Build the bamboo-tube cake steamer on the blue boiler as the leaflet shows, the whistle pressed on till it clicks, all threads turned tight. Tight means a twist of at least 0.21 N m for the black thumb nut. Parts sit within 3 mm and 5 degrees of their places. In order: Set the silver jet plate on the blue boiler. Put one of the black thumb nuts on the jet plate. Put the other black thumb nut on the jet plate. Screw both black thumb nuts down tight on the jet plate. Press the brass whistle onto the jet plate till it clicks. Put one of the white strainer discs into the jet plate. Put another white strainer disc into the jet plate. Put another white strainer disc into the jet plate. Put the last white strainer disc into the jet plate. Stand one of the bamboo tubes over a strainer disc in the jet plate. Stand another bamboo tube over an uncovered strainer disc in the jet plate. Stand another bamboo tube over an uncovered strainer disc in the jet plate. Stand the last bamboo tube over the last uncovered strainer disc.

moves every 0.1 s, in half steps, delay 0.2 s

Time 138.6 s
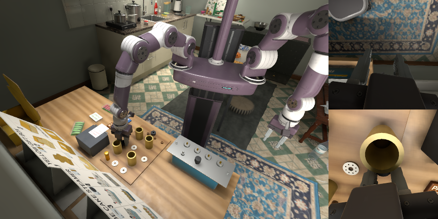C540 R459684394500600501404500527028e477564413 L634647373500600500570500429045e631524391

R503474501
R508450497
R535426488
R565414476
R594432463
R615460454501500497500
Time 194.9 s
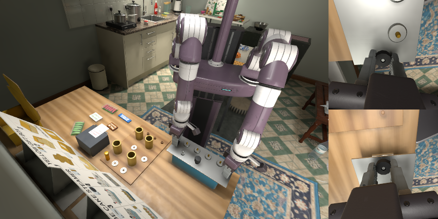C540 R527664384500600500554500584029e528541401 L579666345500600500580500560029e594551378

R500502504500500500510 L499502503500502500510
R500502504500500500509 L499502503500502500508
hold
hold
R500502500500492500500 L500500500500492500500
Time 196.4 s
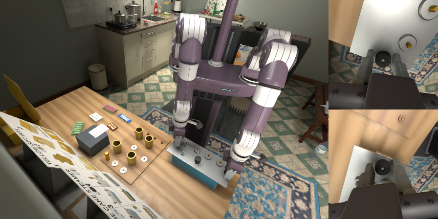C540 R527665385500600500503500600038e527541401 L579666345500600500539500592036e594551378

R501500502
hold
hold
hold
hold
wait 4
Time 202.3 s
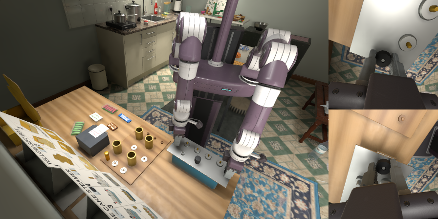C540 R527664385500600499504501600028e528541402 L579666345500600500539500592029e594551378

R499502503502556499500
R499502503500558500500
R499502503500550500500
R501502502500528500500
hold
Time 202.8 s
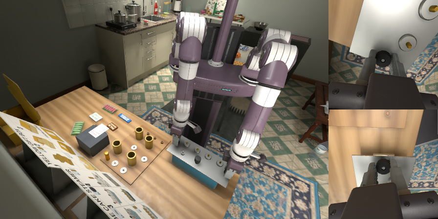C540 R527664385500600500545500589027e528541402 L579666345500600500539500592029e594551378

hold
R501502502500502500511 L501502502500500500510
L501502502500500500509
hold
hold
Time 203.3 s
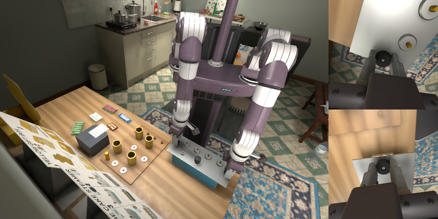C540 R527664385500600500555500584027e528541402 L579666345500600500539500592034e594551378

R499500503
R499482503 L506494501500488500500
R497460502 L513484499500474500500
R462462495498492501500 L536476494498456501500
R418478490500482500497 L561472488500440500500
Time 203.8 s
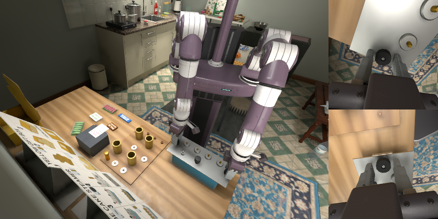C540 R527661385500600500556500583038e528539403 L580665345500600500533500594038e595550378

R391496483500478500500 L579470484500434500500
R381510482501478502500 L593468480500434500500
R379514483501478502500 L593470480502432499500
R380514485499476503500 L587476484502432499500
R380514485499476503500 L582478484501432497500
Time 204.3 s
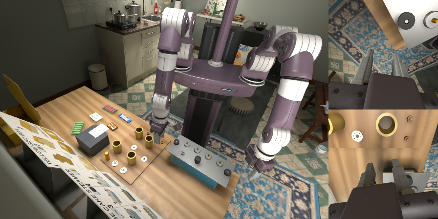C540 R499658380501600500539499592035e508539406 L602656339499600500469500595038e610542378

R378514486499476503500 L581476483501430497500
R377514484499476503500 L578476482499430498500
R379514483499476503497 L578478485500432500500
R380514485499476503500 L565482488500444500500
R385514485499476503500 L549486491502460499500
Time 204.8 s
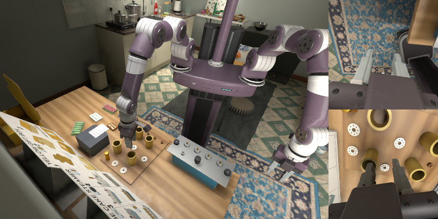C540 R469661376501600500519500598035e492546408 L622650335500600500421500561038e621539378

R404512489499482503500 L527494495501478497500
R429510492499486503500 L509500499499492498500
R460506496
hold
hold
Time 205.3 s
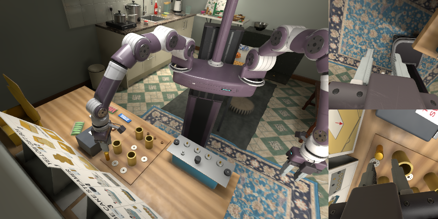C540 R444664372501600500501500600032e479560410 L630647333500600500408500538038e628538378

hold
R500502500
hold
R500508500
R501520494
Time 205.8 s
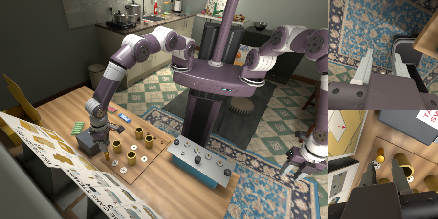C540 R444664372500600500501500600032e478562410 L631647333500600500408500539038e627538378

R501532490500498500500
R500538493
R500542496
R499540498
R501532502
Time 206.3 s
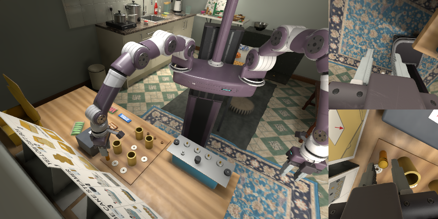C540 R444671370500600500500500600032e478568409 L631647333500600500408500539038e627538378

R501520502
R501510502500500500478
hold
hold
hold
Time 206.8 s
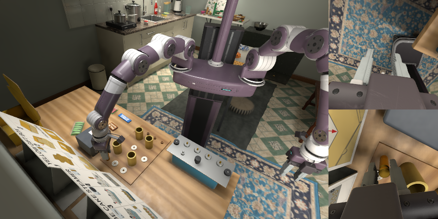C540 R443677370500600500500500600019e478575408 L631647333500600500408500539038e627538378

R501492502
R504466502
R517436501
R550416502500500500500
R584416499
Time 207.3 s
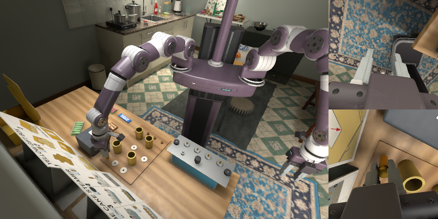C540 R444672370500600500500500600019e478571408 L630647333500600500408500539038e627538378

R612440499
R629464500
R635478498
R635482498
R635484501
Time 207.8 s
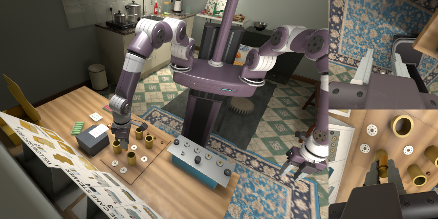C540 R471655369499600500501500600019e492547407 L631647333500600500408500539038e627538378

R637482500
R637482500
R637484500
R635484498
R625486500
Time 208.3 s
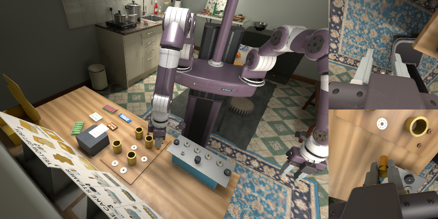C540 R511650369498600500501500600019e519535405 L631647333500600500408500539038e627538378

R598488503
R565492502
R529498501
hold
R498502501499500498500
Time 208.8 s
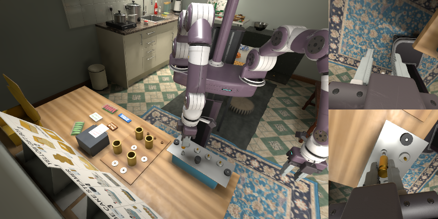C540 R534647369499600500500500600019e532532406 L631647333500600500408500539038e627538378

hold
hold
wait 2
R498502504
hold
hold
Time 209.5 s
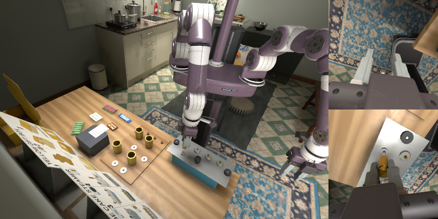C540 R534647369500600500500500600019e532532406 L631647333500600500408500539038e627538378

R498516504
R498532504
R499534503
R498528501
R499524503
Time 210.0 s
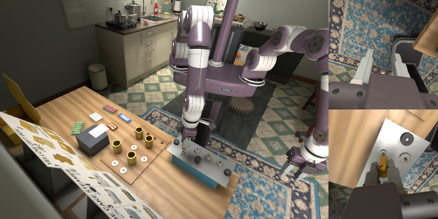C540 R534650369500600500500500600019e532535404 L631647333500600500408500539038e627538378

R499522503 L499500503
R498522504
R499520503
R499516503
hold
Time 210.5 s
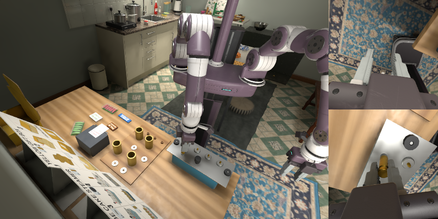C540 R534657369500600500500500600019e532539402 L631647333500600500408500539038e627538378

hold
hold
R497506502
R497498502
hold
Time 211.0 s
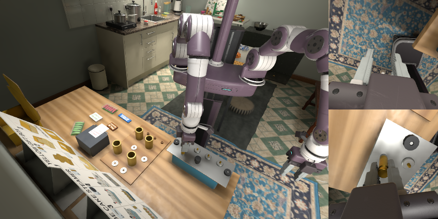C540 R534657369500600500500500600019e532540402 L631647333500600500408500539038e627538378

hold
hold
hold
R499502503
hold
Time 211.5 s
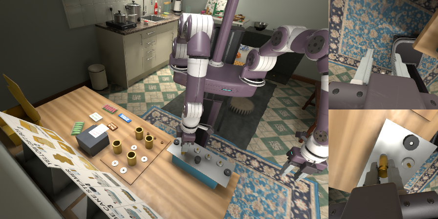C540 R534657369500600500500500600019e532539402 L631647333500600500408500539038e627538378

hold
hold
R498502504500500500514
hold
R498498501
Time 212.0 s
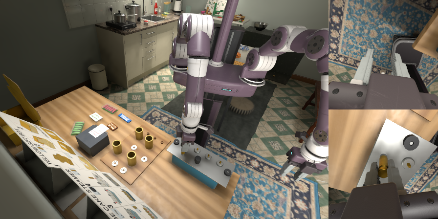C540 R534657369500600500500500600019e532539402 L631647333500600500408500539038e627538378

R498478501
R492454503500498500500
R457466515502478499500
R416498528502452499503
R391522537500438500500
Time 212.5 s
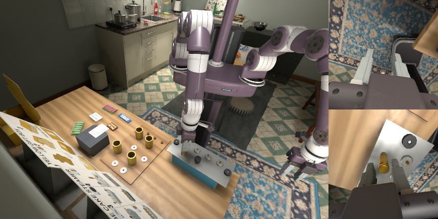C540 R533652369500600500500500600033e532535404 L631647333500600500408500539038e627538378

R382536540500432500500
R380540542501430502500
R382540540499432503504
R382540540499432503500
R383540542499432503500
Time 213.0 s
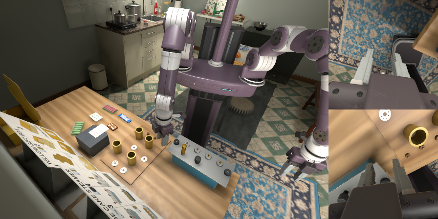C540 R505656378501600500446500584036e513537406 L631647333500600500408500539038e627538378

R392552539499438503500
R408566534500446504500
R443570521500466504500
R479566508
R497544502501498502500
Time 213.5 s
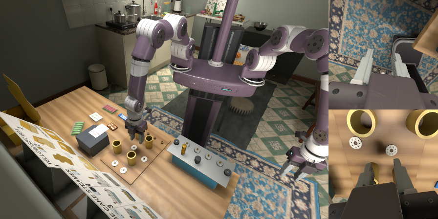C540 R476669387501600500408501540040e491549410 L631647333500600500408500539038e627538378

R501518502
hold
R501502502498500501500
hold
hold
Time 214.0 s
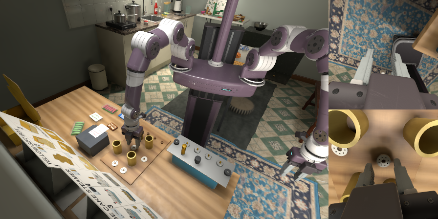C540 R473678388500600501406500535040e488558409 L631647333500600500408500539038e627538378

hold
hold
hold
R503502501
hold
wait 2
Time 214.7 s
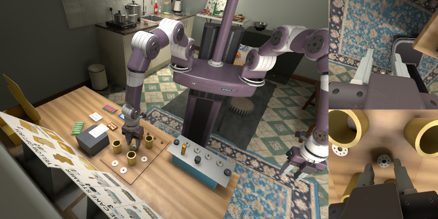C540 R474679388500600500406500535040e488558409 L631647333500600500408500539038e627538378

R499512503500492500500
R498524504500486500500
R497530502500488500500
R499528503
R501518502498498501500
R500508500498498501479
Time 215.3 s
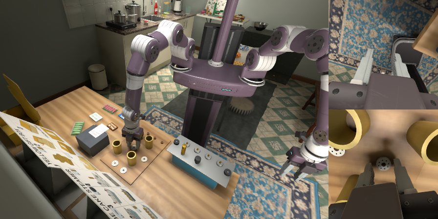C540 R473683388500600500404500528040e487562408 L631647333500600500408500539038e627538378

hold
hold
hold
R501498502
R501476502
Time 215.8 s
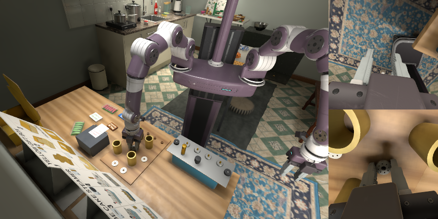C540 R473685388500600500404500526029e487564408 L631647333500600500408500539038e627538378

R501450502
R501416502
R503390501
R521382496
R545392489
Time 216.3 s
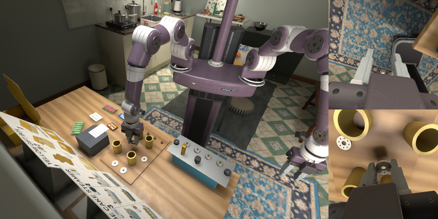C540 R473670388500600499404500526029e489553410 L631647333500600500408500539038e627538378

R578422478
R605454468
R621480463
R625494462
R626498464
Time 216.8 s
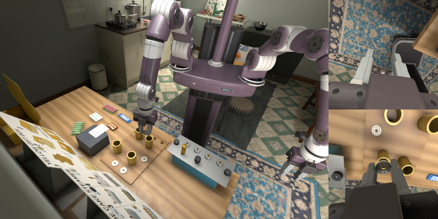C540 R492648382499600500404499526029e504532413 L631647333500600500408500539038e627538378

R626498464
R626498464
R626498464
R626500464
R625498462
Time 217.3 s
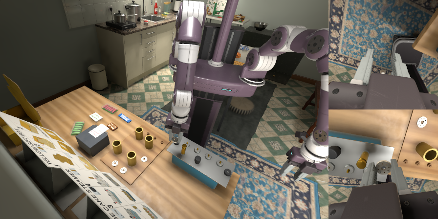C540 R526647372499600500404499526029e526531408 L631647333500600500408500539038e627538378

R624498465
R624500465
R623512466
R614524467
R582538477
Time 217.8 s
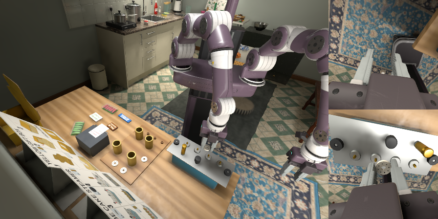C540 R560647362499600500404499526029e546536405 L631647333500600500408500539038e627538378

R545544489
R518532496
hold
R499502503499500498500
hold
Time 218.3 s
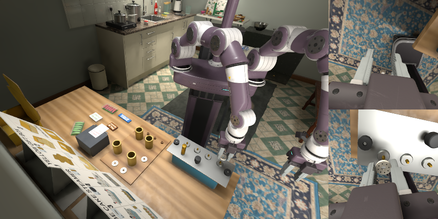C540 R575655358499600500404499526029e557548401 L631647333500600500408500539038e627538378

R499506503
R498522501
R497534499
R497534499
R498530504
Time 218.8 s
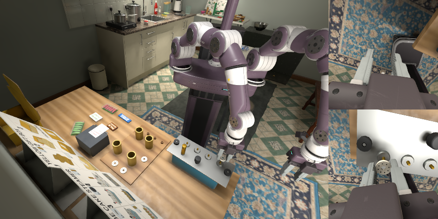C540 R575658357500600500404500526029e557549400 L631647333500600500408500539038e627538378

R498526504
R499522503
R499516503
hold
hold
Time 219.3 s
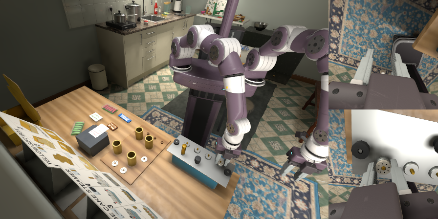C540 R575665357500600500404500526029e558556398 L631647333500600500408500539038e627538378

R498502501500500500510
hold
hold
R499500503
R499496503
R499474503
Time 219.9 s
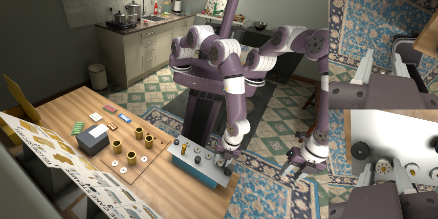C540 R575665357500600500404500526039e558556398 L631647333500600500408500539038e627538378

R498448501
R497414502
R486394504
R443426507
R398474509
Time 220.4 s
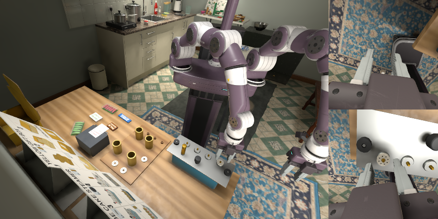C540 R575654357500600499404500526039e557547401 L631647333500600500408500539038e627538378

R373506511
R367520509
R367526509
R368526511
R367526514
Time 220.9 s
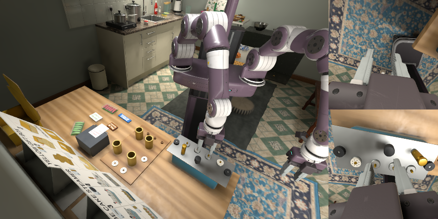C540 R546646359501600500404501526039e537537403 L631647333500600500408500539038e627538378

R366526512
R366528512
R366528512
R366526512
R368526511
